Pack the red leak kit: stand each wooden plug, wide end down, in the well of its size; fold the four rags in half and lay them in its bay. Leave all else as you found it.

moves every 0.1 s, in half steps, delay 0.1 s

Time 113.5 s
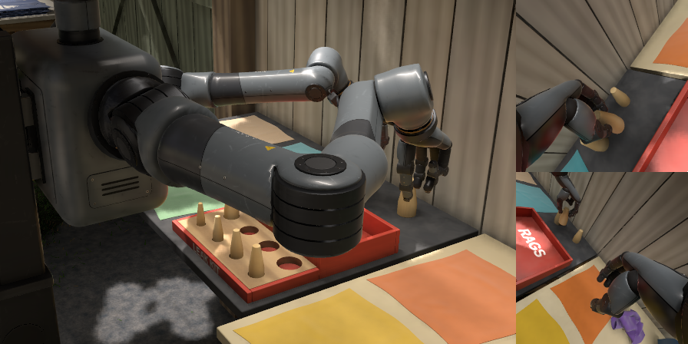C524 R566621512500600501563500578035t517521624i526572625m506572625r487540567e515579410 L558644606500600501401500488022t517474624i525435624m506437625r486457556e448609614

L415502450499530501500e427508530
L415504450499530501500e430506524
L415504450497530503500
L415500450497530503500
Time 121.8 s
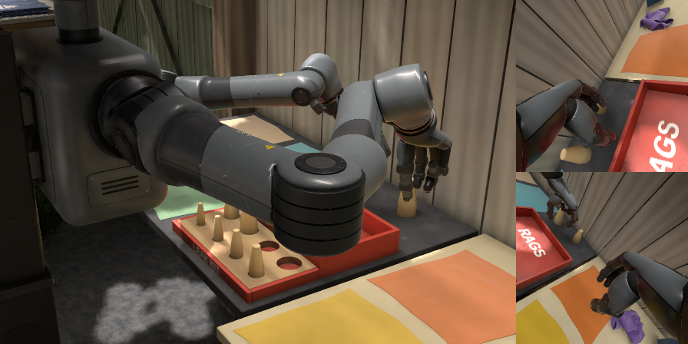C524 R566621512500600500563500578035t517521624i526572625m506572625r487540567e515579410 L557645592499600500400499507051t517487624i527419625m506420624r487460566e447611613

L587502531501476499500
L578510528503480497500
L564518525503482497500
L549524520502486496500
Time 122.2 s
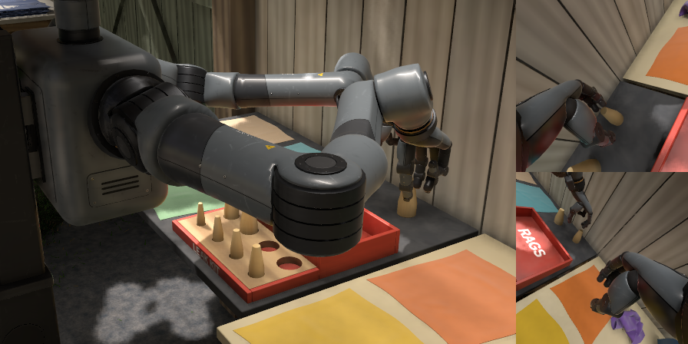C524 R566621512500600500563500578035t517521624i526572625m506572625r487540567e515579410 L575647598499600500401499490051t517487624i527419625m506420624r487460566e462605603

L536524515502490496500
L522520512501494499500
L512512508501496499500
L506508503
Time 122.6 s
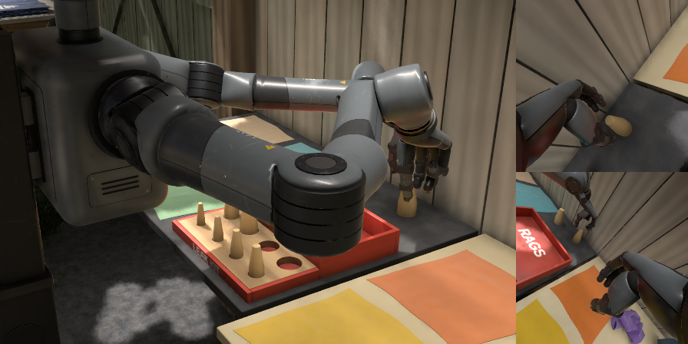C524 R566621512500600500563500578035t517521624i526572625m506572625r487540567e515579410 L584651601499600500402499482051t517487624i527419625m506420624r487460566e470601594

hold
hold
hold
hold
L500502500
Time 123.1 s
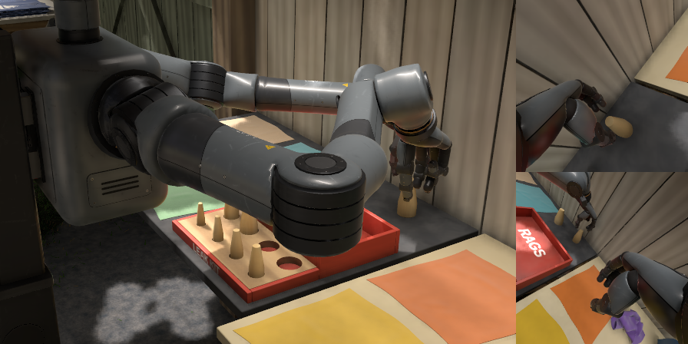C524 R566621512500600500563500578035t517521624i526572625m506572625r487540567e515579410 L585652601500600500402500481051t517487624i527419625m506420624r487460566e471601593

L500508500
L500516500
L499524501
L499530501
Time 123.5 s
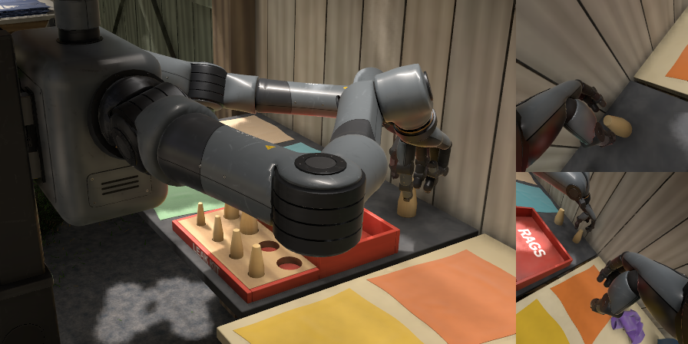C524 R566621512500600500563500578035t517521624i526572625m506572625r487540567e515579410 L585655601500600500402500481051t517487624i527419625m506420624r487460566e471602592

L499536501
L499534499
L499528499
L500518500
